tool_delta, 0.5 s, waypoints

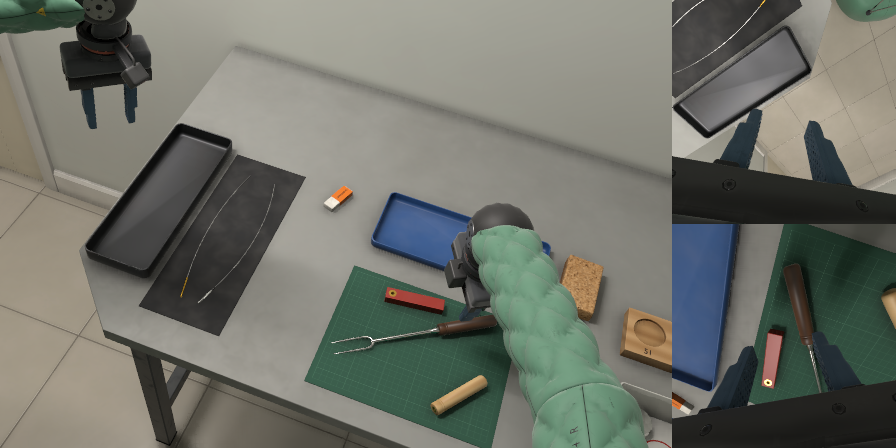R 281 932 619, 0 98 18, 17 18 -97, 56. L -267 737 774, -9 100 -4, -91 -10 -41, 44. Camera 1018, 7 78 63, 100 -9 0

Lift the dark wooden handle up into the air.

R502514503481502495500 L500500500
